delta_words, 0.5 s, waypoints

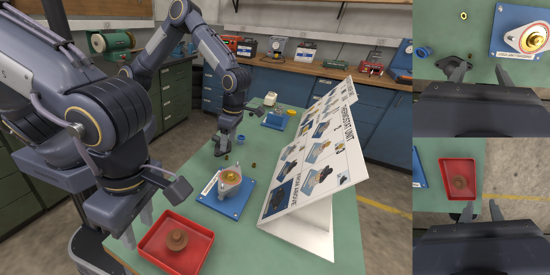R -100 322 198, 0 100 0, -36 0 -93, 36. L 99 388 577, 0 100 0, -49 0 -87, 66. Camera 493, 3 54 84, 100 -6 0

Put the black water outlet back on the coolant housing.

R right 0 tipaway 0 L down 22 away 110 tipaway 0
